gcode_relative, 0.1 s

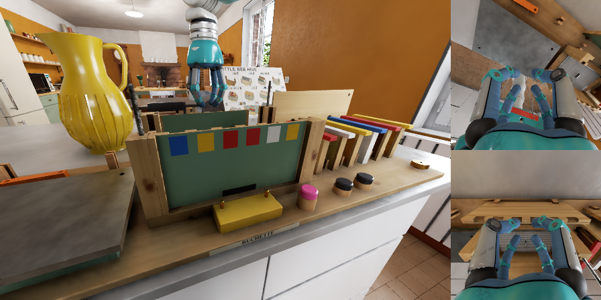R 582 -108 155, 0 0 -100, -68 -73 0, 30, tips 0 -21 123, 22 0 123, 0 22 123, -22 0 123. L 409 168 259, 1 0 -100, 97 -22 1, 30, tips 0 22 123, 22 0 123, 0 -22 123, -22 0 123. Base. Head -17 24. Camera 165 -27 209, 87 -27 -41, -30 -96 0

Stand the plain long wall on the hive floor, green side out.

T1 G91 G1 X0.7 Y0.8 Z0.0
T2 G91 G1 X0.0 Y0.0 Z0.0 A0.0 B0.0 C0.0 S30.3
